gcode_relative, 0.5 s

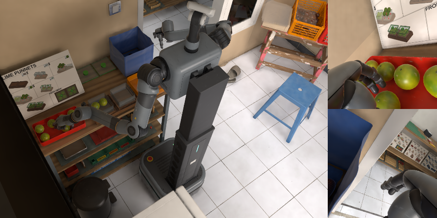R 574 -206 138, -8 3 -100, 96 -28 -9, 96, tips 17 -13 122, 29 104 124, 6 107 125, -13 40 67. L 346 621 39, 8 10 -99, -55 -82 -13, 60, tips 17 -9 124, 27 -85 125, 6 -85 125, -13 -40 66. Base. Camera -754 814 1726, 43 -37 -82, -57 -82 7

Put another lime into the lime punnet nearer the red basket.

T2 G91 G1 X0.2 Y-0.2 Z-5.4 A0.0 B0.0 C0.0 S47.6
T2 M100 (thumb) -0.1 -8.4 0.0
T2 M100 (index) -1.4 8.1 0.0
T2 M100 (middle) 0.0 9.2 0.0
